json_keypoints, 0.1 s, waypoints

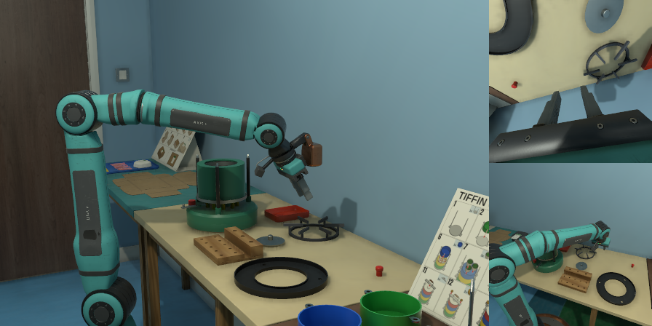R 485 -424 182, 45 -18 -87, 39 92 1, 38. Camera -799 -1504 614, 68 71 -20, 72 -70 -2
{"arm": {"points": [430.5, -402.2, 287.3, 473.4, -450.6, 182.1, 495.9, -397.0, 182.7]}}

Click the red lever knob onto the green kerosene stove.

{"arm": {"points": [428.3, -535.0, 245.5, 472.6, -584.7, 141.6, 495.3, -531.1, 141.9]}}
